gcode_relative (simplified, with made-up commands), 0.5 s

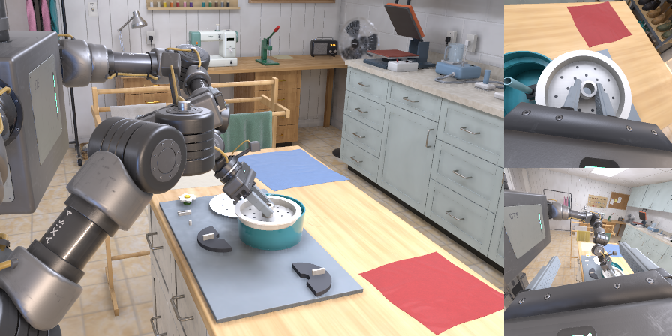R 379 -221 500, -4 100 -7, 93 6 36, 110. L 596 102 162, 70 -21 -69, -29 -96 0, 26. Base. Camera 372 -1037 713, 15 92 -36, 99 -15 2

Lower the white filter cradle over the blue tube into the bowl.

T2 G91 G1 X25.1 Y100.0 Z22.5 A-0.1 B0.1 C10.8 S16.8
